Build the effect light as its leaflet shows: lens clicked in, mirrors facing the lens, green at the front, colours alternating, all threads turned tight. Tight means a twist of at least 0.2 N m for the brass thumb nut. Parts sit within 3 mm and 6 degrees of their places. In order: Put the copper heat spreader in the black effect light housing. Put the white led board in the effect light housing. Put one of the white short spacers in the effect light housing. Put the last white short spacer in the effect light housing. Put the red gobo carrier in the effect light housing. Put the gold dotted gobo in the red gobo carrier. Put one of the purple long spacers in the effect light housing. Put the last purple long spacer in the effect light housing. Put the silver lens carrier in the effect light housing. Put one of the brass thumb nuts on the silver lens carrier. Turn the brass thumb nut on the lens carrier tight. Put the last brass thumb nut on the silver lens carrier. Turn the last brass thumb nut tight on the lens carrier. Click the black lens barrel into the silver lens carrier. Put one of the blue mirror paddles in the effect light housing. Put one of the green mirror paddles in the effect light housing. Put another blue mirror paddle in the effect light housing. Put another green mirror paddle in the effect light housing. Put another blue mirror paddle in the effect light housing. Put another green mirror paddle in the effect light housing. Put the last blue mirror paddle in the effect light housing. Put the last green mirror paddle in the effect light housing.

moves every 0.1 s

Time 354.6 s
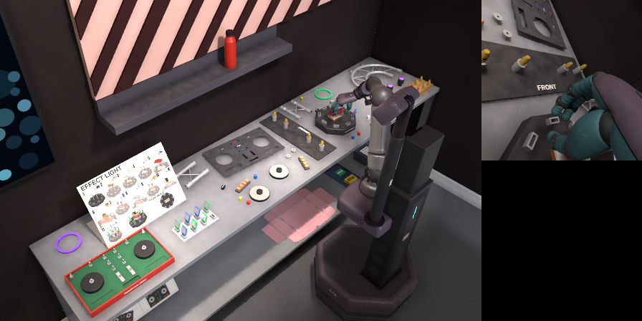C542 R626859742487599511401487503020t515529624i524564625m507565625r490540564l478540558e650779661

R430494442494491493500r500500502
R430495442495491493500
R430496442496491494500l500499501
R430497442496491495500
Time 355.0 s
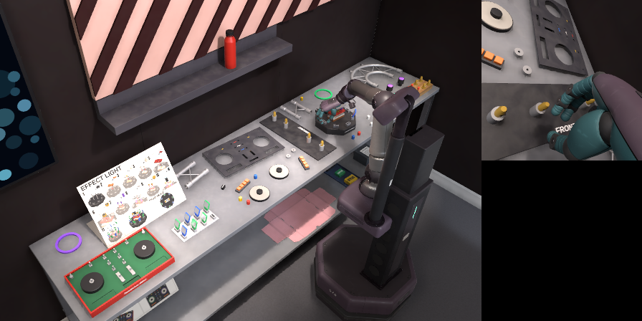C542 R604858724494600505400494494020t515529624i524564625m507565625r490540566l479539559e649776648

R430497442497490496500
R430498442497490496500
R430498442498491497500
R430499442498491497500
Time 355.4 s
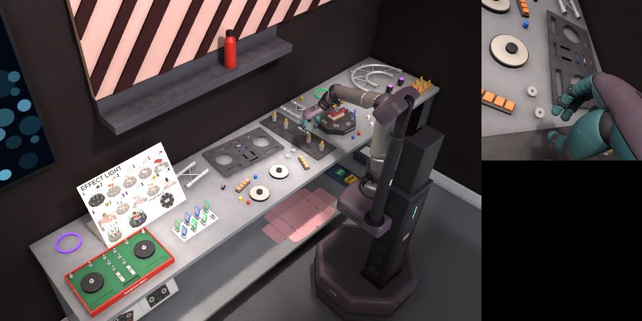C542 R582857706499600501401499484020t515529624i524564625m507565625r490540566l479539560e649775642

R431499441499491498500
R431499441499491499500
R431500441500491500500
R431501441500491501500
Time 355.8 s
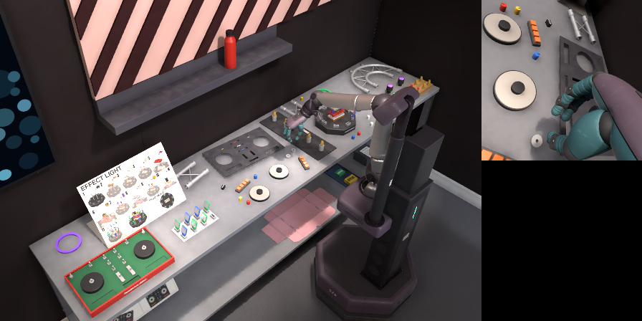C542 R560858688501600500403501475020t515529624i524564625m507565625r490540566l479539560e647775642

R431501441500491502500e475504506
R431501441500491502500
R431502441501491503500
R431502441501491504500
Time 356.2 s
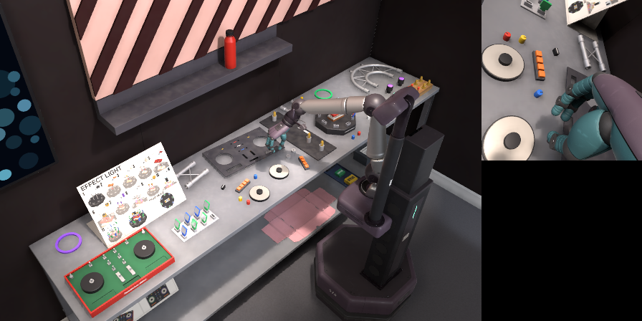C542 R538858670499600501406500465020t515529624i524564625m507565625r490540566l479539560e638776644

R432502441501491505500
R432502442501491505500
R432503442501490506500
R432504442501491507500
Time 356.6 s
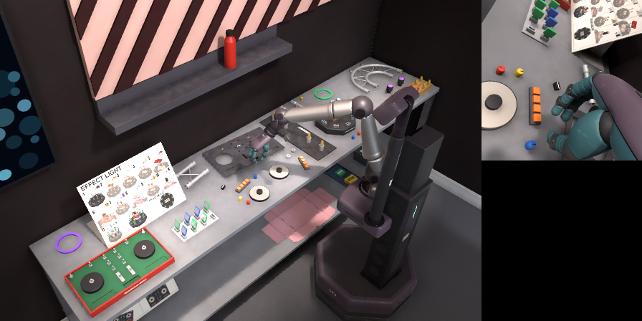C542 R516859652494600502410496456020t515529624i524564625m507565625r490540566l479539560e626780646

R433505442501491508500
R433505442502491509500
R433506442502491510500e450528489
R433507442502491511500e449531487
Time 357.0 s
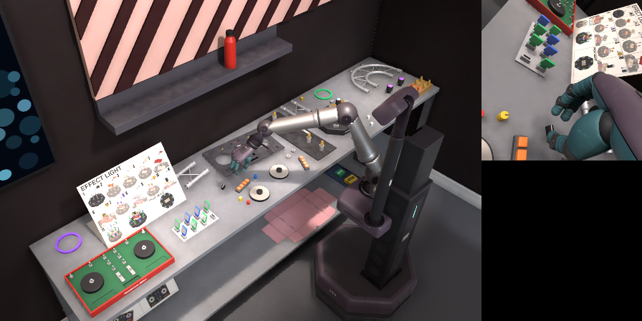C542 R494861634486599503416489447020t515529624i524564625m507565625r490540566l479539560e610787645

R433509443501491512500e449536485
R434510443501491513500
R437513446501491514500
R442516450501492514500
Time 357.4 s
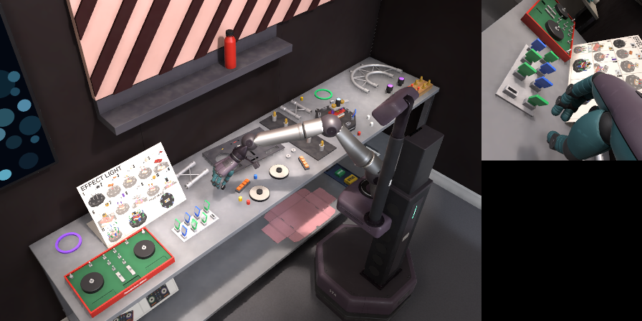C542 R473865616473596502424480439020t515529624i524564625m507565625r490540566l479539560e594799640

R455520462501494512500
R470522474500496509500
R484517487
hold
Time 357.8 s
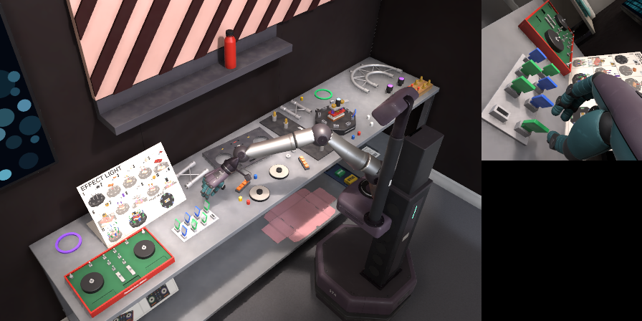C542 R463871607465594501428474435020t515529624i524564625m507565625r490540566l479539560e585810638

R498503499500500502500
hold
hold
hold
hold
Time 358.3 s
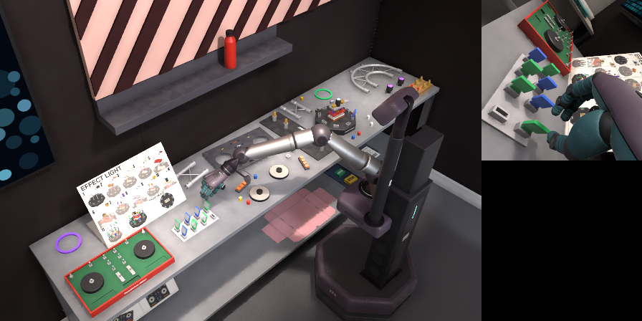C542 R462872607464593501429473435020t515529624i524564625m507565625r490540566l479539560e584810638

hold
R502498501
hold
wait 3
R499509498500499500500
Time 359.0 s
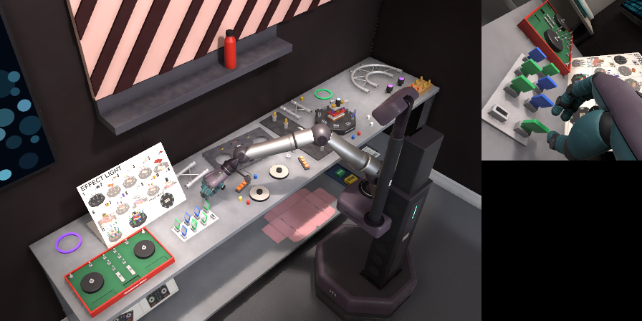C542 R462872607464593501429473435020t515529624i524564625m507565625r490540566l479539560e585810638

R497520496
R495528495
R495528494
R497520495
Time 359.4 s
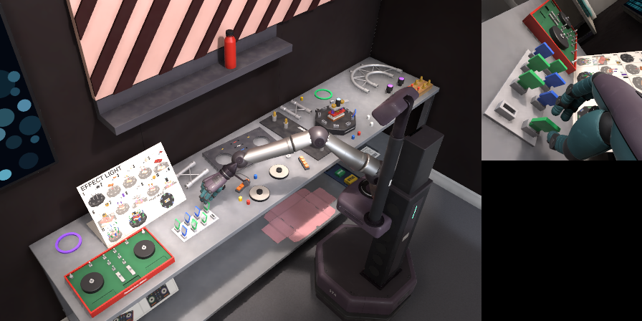C542 R461879606464593500429473435020t515529624i524564625m507565625r490540566l479539560e582814638

hold
hold
hold
hold
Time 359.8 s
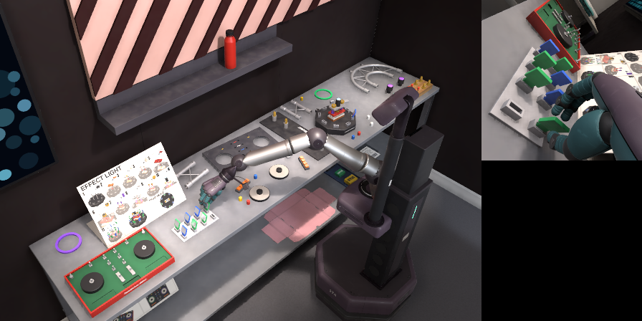C542 R460882605464593500429473435020t515529624i524564625m507565625r490540566l479539560e581816638

hold
R501499500t500504500i500495500m500496500
hold
Rt500504500i500495500m500495500
Rt500504500i500494500m500495500
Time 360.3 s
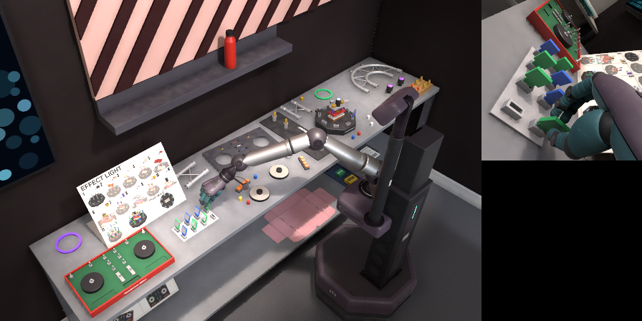C542 R460882605464593500429473435012t515533624i524559625m507561625r490540566l479539560e581816638

Ri500495500m500495500
Rt500504500i500494500m500495500
Rt500504500i500494500m500495500
Rt500499500i499499499m500495500
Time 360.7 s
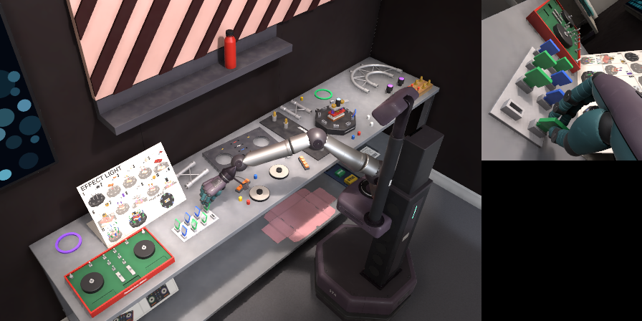C542 R460882605464593500429473435004t515536625i525555627m507555625r490540566l479539560e581816638

R501498500t500503499i499496498m499499499
R501497500t500509497i498494497m499498498r500500498l500501499
R501492501t501515495i498492497m499496497r500500497l501500497
R502485501t501515495i498492497m500494497
